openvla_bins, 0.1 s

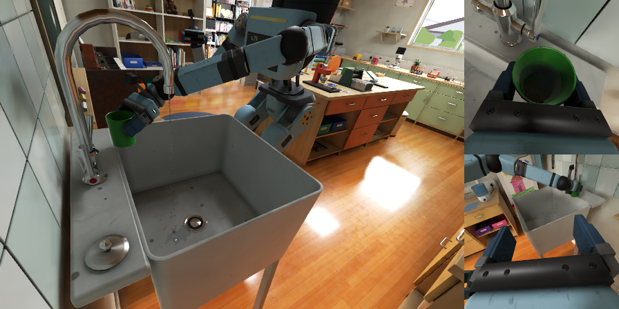R -178 -550 1021, 17 61 -78, -98 0 -21, 94. L -315 -83 610, -57 73 -36, -80 -40 45, 70. Camera 682, 12 -83 -54

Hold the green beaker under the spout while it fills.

128 128 128 128 128 128 255 113 126 126 127 137 134 173
